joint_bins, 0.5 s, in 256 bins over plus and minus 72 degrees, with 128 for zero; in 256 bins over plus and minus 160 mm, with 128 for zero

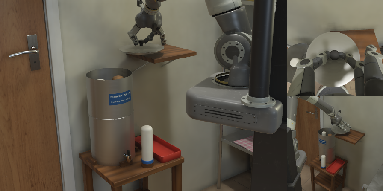R joints -8 19 -42 114 26 19 61, 609 -316 1020, 49 -34 -80, -52 -85 4, 24, tips 0 -27 176, 30 103 173, 0 20 178, -30 98 175. Torso joints 707. Base. Camera -351 1169 1356, 51 -80 -32, -84 -53 -3

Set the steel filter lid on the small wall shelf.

145 134 130 122 134 131 122 16 128 128 128 128 128 128 128 128 128 128 128 128 128 128 128 128
